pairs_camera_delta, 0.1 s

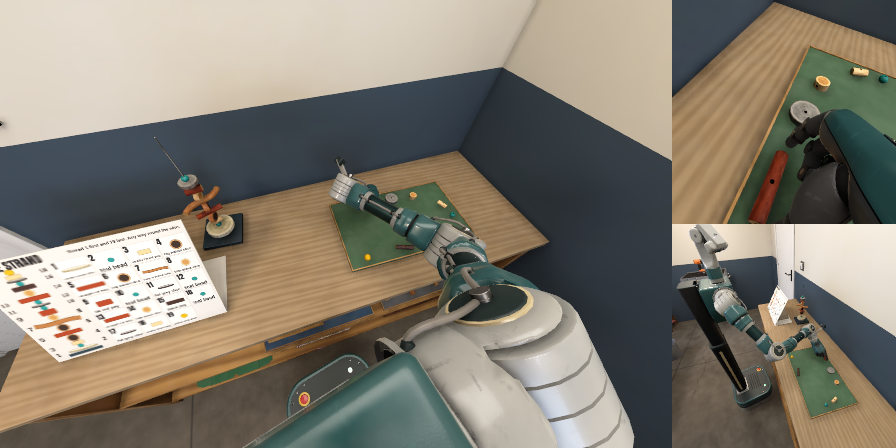R 99 -93 851, -10 23 97, 96 -23 16, 58, tips 15 -3 124, 15 97 125, 6 43 74, -10 41 66, -22 39 60. Base. Head -28 55. Camera 687, 0 -57 -82

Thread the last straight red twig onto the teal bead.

position x=+0 y=+0 z=+4 rotation rx=-0.1 ry=+0.3 rz=+0.4 grip=+1 thumb thumb_x=+0 thumb_y=+0 thumb_z=+0 index index_x=+0 index_y=+0 index_z=+0 middle middle_x=+0 middle_y=+0 middle_z=+0 little little_x=+0 little_y=+0 little_z=+0 | base forward=+0 left=+0 turn_left=+0.0 | head pan=+0.1 tilt=+0.0
